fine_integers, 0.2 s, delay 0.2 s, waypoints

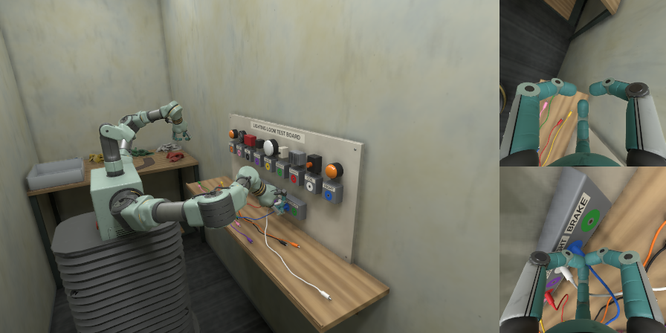R 615 -304 99, 70 1 -72, -72 -1 -70, 2, tips 0 -4 129, 9 6 132, -9 6 133. L 433 483 284, 29 51 -81, 40 71 58, 22, tips 0 19 133, 16 -10 133, -17 -9 133. Base. Camera 6 -1182 640, 44 84 -31, 88 -48 -4
61518,-30372,9936,-17773,17538,-7124,153,0,-440,12907,911,637,13247,-882,619,13250,43341,48320,28381,7190,27532,8864,2222,0,1931,13295,1613,-963,13295,-1683,-930,13262,0,0,0

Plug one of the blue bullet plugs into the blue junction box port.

61174,-30426,9780,-17766,17505,-7166,0,0,-283,12802,-289,-168,12353,271,-119,12431,43536,48311,28294,7367,27475,8849,2206,0,1924,13294,1612,-958,13271,-1729,-1058,13290,33,6,8
